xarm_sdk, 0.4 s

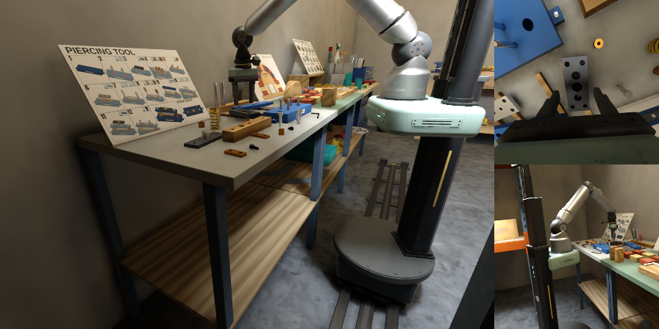R 624 41 891, 0 0 -100, 66 75 0, 66. Base. Camera 421 1015 1020, 18 -91 -38, -98 -19 -3
arm.set_servo_cartesian([624.2, 41.5, 891.2, -180.0, 0.3, 138.9])
arm.set_gripper_position(509)
base.move(0.0, 0.0, 0.0)

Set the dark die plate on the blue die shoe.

arm.set_servo_cartesian([625.1, 41.8, 887.2, -180.0, 0.4, 138.8])
arm.set_gripper_position(584)
base.move(0.0, -0.2, 0.0)
